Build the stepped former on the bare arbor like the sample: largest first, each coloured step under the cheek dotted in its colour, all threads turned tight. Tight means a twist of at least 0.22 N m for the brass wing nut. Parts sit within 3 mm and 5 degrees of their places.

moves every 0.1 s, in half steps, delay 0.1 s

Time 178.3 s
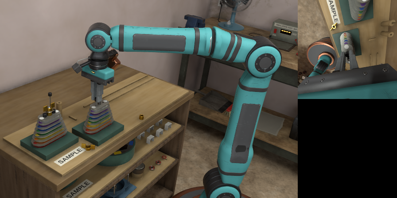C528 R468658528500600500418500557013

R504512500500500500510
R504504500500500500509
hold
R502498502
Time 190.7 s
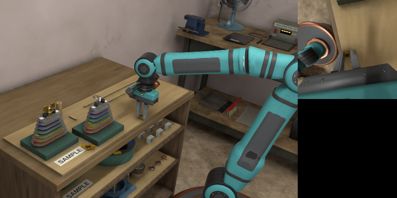C528 R511691563500600500414500551018

hold
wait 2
R498480496
R490460490
R469436473
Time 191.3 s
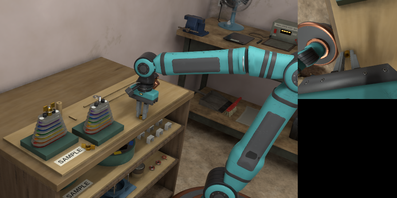C528 R511690563500600500414500551018

R448420458500502500500
R425408442500504500500
R415402432
R408398426498504500500
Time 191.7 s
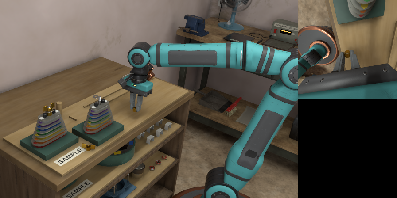C528 R502677556500600500415500552018

R406396426498504500500
R408398428498506500500
R413404432
R421416438500504500500
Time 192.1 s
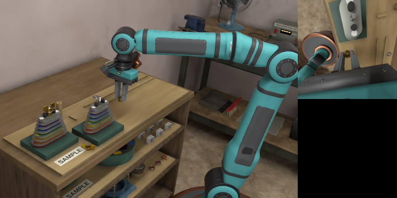C528 R487661545500600500416500555018

R429428443500504500500
R438452451
R446472457498502502500
R460494468498502502500
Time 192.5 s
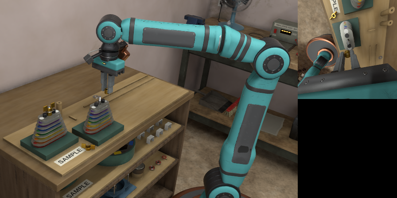C528 R475650536501600501417500556018

R473506477
R487508489
hold
hold
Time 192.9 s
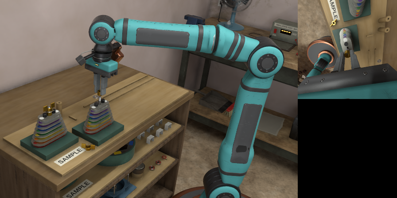C528 R470651532500600500418500557018

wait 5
R504498502
hold
hold
hold
hold
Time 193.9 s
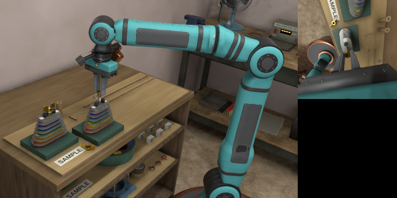C528 R470651532500600500418500557018

R502502500
R504506500
R504508500
R504508500
R502506500
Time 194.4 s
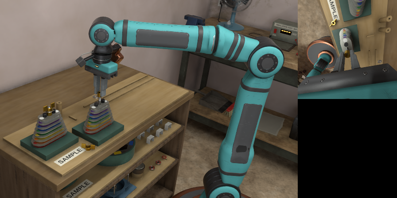C528 R470652532500600500418500557018

hold
hold
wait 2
R504504500
R504512500
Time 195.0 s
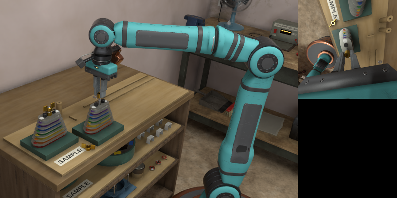C528 R470653532500600500418500557018

R504520500
R504520500
R502514500
hold
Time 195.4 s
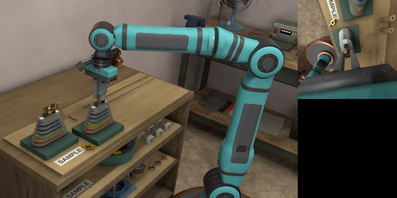C528 R470656532500600500418500557018

R502500500
hold
hold
R504510500
R504520500
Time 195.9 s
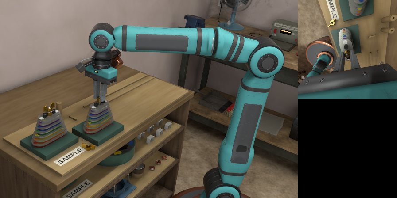C528 R470657532500600500418500557018

R504520500
R502512502500500500510
R502504502500500500508
hold
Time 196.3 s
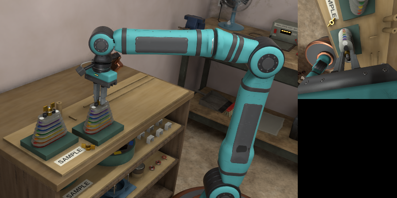C528 R470660532500600500418500557018

hold
hold
hold
hold
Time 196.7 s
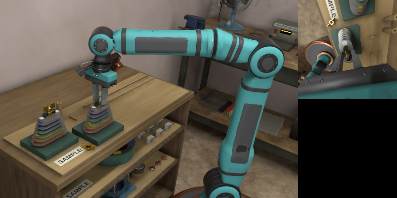C528 R470660532500600500418500557026

hold
R504478500
R502458502500500500509
R501432516500494500500
R498426536500486500500
R490452575500472500500
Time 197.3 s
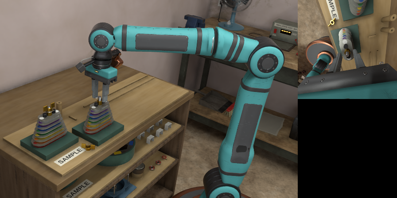C528 R470656533500600500418500557035

R485492607500458500500
R482534629500450500500
R483560635500448500500
R483572635502448500500
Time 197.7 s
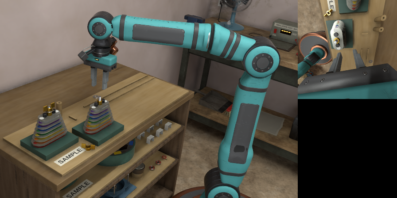C528 R468652547500600499408501539035

R482578633502448502500
R480580633502448502500
R482580633502450502500
R482580633502450500500
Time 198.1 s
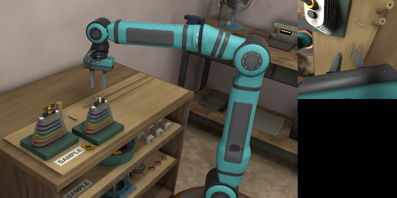C528 R464664568500600499401500511035

R482580631502450500500
R484576623500452500500
R485568611500456502500
R490558587502466502500
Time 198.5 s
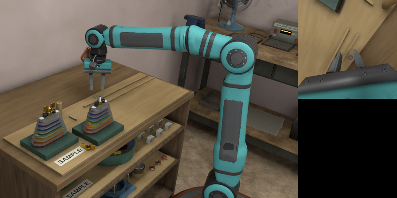C528 R461677589501600499401500483035

R493544560502476502500
R498528532
hold
hold
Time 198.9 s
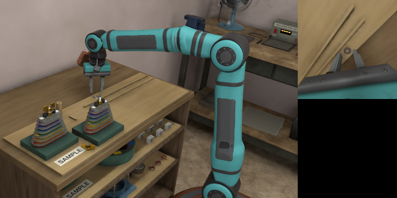C528 R459685601500600500405500468035

R502498502
hold
hold
R502514500
R502530500
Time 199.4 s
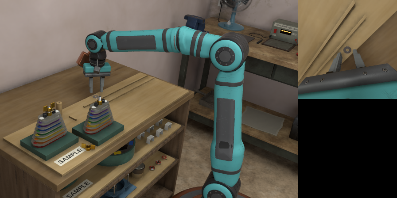C528 R459686602500600500406500467035

R502538500
R502532500
R502520498
hold
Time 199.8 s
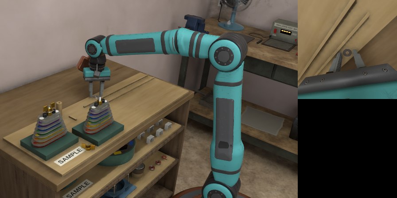C528 R459692602500600500406500467035

hold
R502498500500500500485
hold
hold
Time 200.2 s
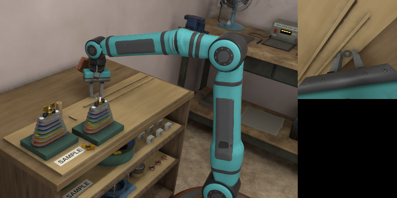C528 R459692602500600500406500467027

hold
hold
R502498500500500500492
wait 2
R502478498
R504456490
R508432462
R514420427
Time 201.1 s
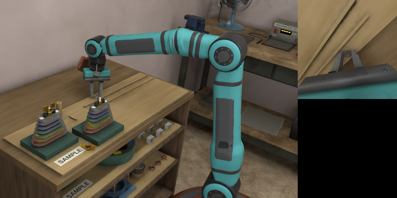C528 R459690602500600500406500467027

R519414393500502500500
R524412371
R525412361
R525414359498502500500
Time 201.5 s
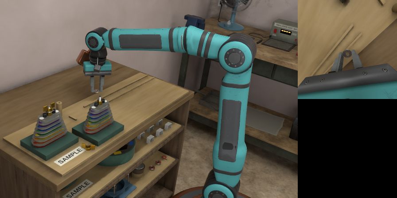C528 R461677587500600500405500468027

R525412357498502500500
R525414357498504500500
R525414361
R523420365
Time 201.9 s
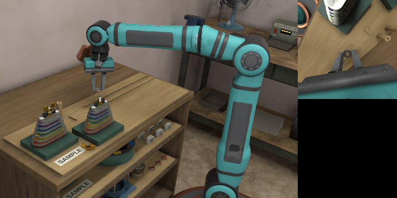C528 R465663564500600501405500469027

R522430377498502500500
R521442389
R519464405
R516486419498502500500
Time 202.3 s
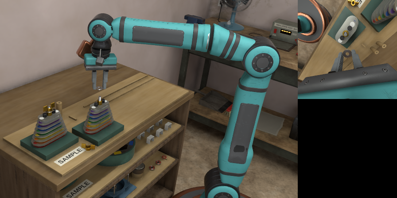C528 R468652544500600500405500470027

R511506441
R508516464
R505514482
R504508494500500500500
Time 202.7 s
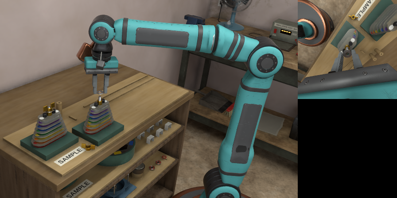C528 R470651533500600500404500471027

hold
hold
hold
R502502500
R502506500
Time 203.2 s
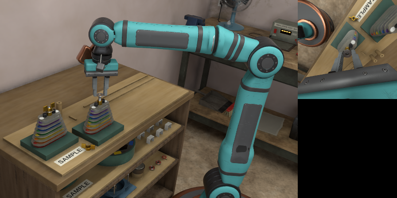C528 R470653532500600500404500471027

R502510500
R504510500
hold
hold
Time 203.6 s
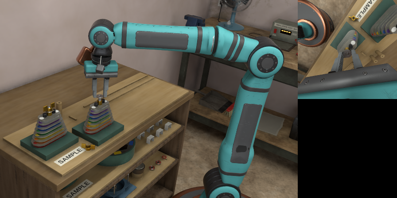C528 R470654532500600500404500471027

hold
hold
R502510502
R502520502
R502522500
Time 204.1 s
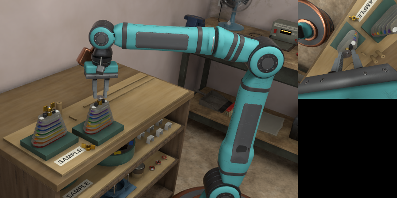C528 R470655532500600500404500471027

R502514500500500500510
R502504500500500500508
hold
hold
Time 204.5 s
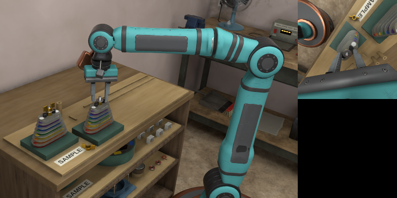C528 R470658532500600500404500471035

hold
hold
R504476498500498502500
R504456496500490502521
R502448490500472500500
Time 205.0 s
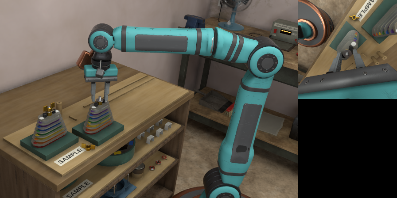C528 R470657532500600500404500471035

R499458484500452500500
R497476476500436500500
R497488472500426500500
R499496472500422500500
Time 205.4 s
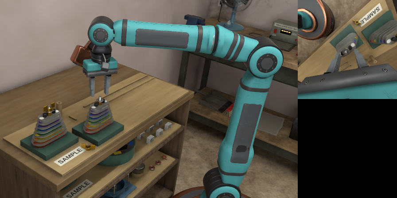C528 R470651529500600500415500447053

R497498472500420500500
R497498472500420500500
R497496470498418500500
R499496470498418500500
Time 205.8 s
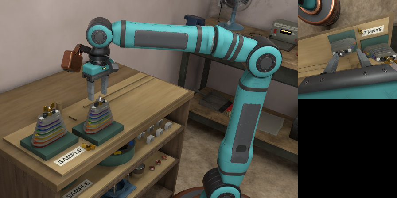C528 R469651525500600501447501415056

R499498470498420500500
R499500470500420500500
R497506472500420500500
R497514472500420500500
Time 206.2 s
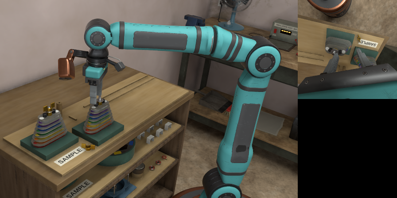C528 R468651520500600500490500401056

R497524472498420500500
R497530470498420500500
R497534472498420502500
R499540470500420500500
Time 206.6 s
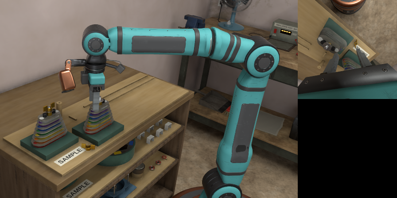C528 R467655515500600500535500406056

R499550470500418500500
R497560470500418500500
R497570472500420500500
R497576472498420500500
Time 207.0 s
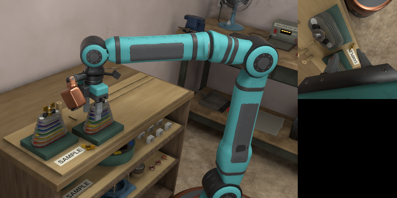C528 R466664510500600500573500431056

R499576472498420500500
R499574472498424500500
R499568474500430500500
R499554480500444502500
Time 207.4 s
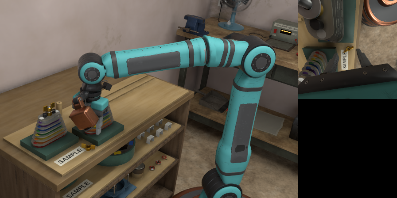C528 R465676506500600500595500469056

R499542484500456500500
hold
R502510496500488500500
hold
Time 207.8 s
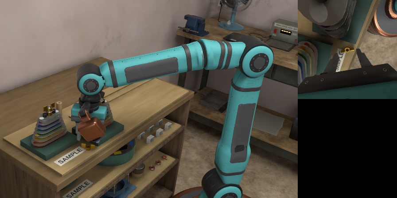C528 R465683503500600500600500492056

R502498500
R502498500
hold
R502506500
R502522502500502500500
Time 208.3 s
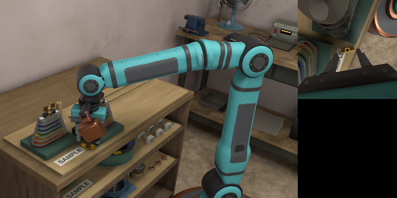C528 R465683503500600500600500493056

R502532502500504500500
R502534502
R504526500
hold
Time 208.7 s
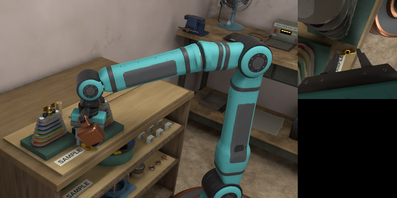C528 R464688503500600500600500491056

hold
R502498500
R502498500500500500484
hold
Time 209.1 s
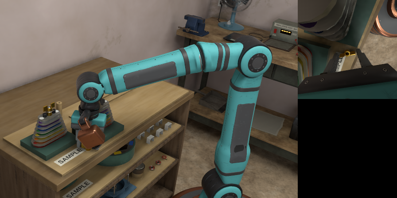C528 R465690503500600500600500491056

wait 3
R502498500500500500492
hold
hold
R502476500
R502450504498502502500
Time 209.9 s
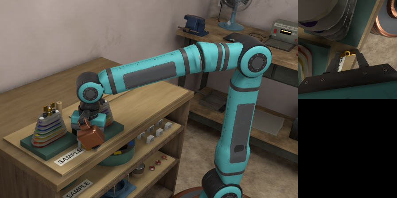C528 R465690503501600500600499491047

R505412516498514502500
R510386534500530502500
R513366555500550500500
R517358569500566500500
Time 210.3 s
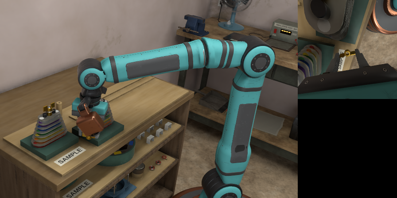C528 R465677506500600500598500482047

R520362581500574500500
R520374583502578500500
R518400583502576500500
R518426577502572500500
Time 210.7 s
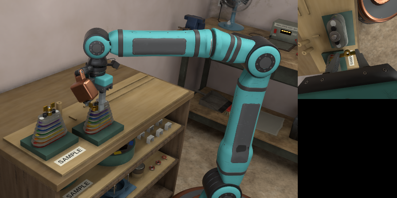C528 R468655519500600499583500444047

R515458567500562500500
R515480555500550500500
R510500540500536500500
R507510528502524500500
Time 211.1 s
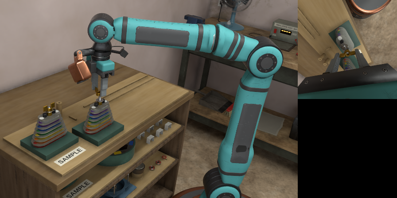C528 R470648529500600499559500419047

R505512514502514500500
R504506506
hold
hold
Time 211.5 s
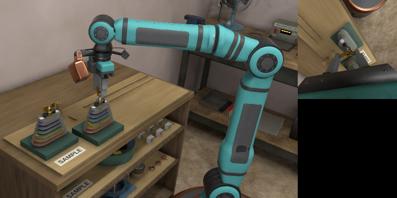C528 R470650532500600500552500415047

R504502502
R504506502
R504510502
R502510500
hold
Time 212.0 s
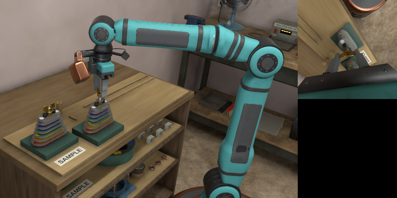C528 R470651532500600500552500415047

hold
hold
hold
R502502500
R504506500
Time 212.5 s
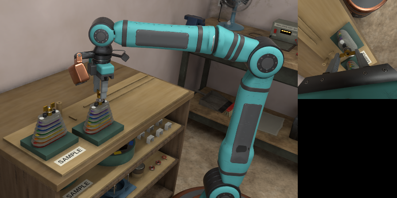C528 R470652532500600500552500415047

R504508500
R504508500500508500500
R502504500500544500500
R502502500500588500500
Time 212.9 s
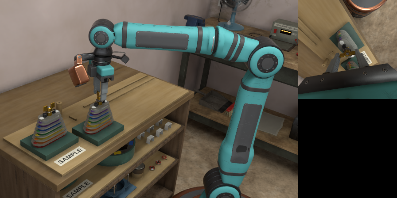C528 R470654532500600500551500414047

R502502500500624500500
R502502500500640502500
R502502500500646502500
R502502500500638500500
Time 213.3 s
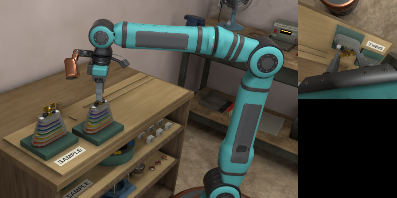C528 R470654532500600500488500401047

R502502500500602500500
hold
hold
hold
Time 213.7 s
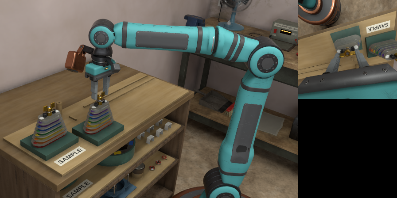C528 R470654532500600500439500421047

hold
hold
R502502500500502500511
hold
hold
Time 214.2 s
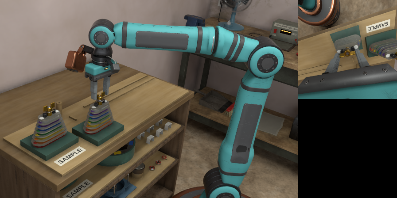C528 R470654532500600500438500421058

hold
R512496495
R527496487
R540496490
